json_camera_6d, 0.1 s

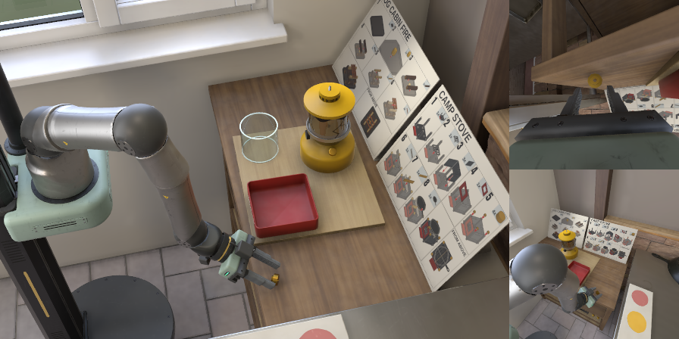R 41 248 1622, 85 48 23, 24 -73 64, 47. Base. Camera 2209, -5 -67 -74
{"arm": {"position": [0.041, 0.248, 1.622], "rotation": [-0.478, 0.490, 0.729, 0.238, -0.727, 0.645], "gripper": 0.047}, "base": [0.000, 0.000, 0.000]}

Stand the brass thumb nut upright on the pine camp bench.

{"arm": {"position": [0.041, 0.243, 1.616], "rotation": [-0.612, 0.405, 0.679, 0.238, -0.725, 0.647], "gripper": 0.047}, "base": [0.000, 0.000, 0.000]}
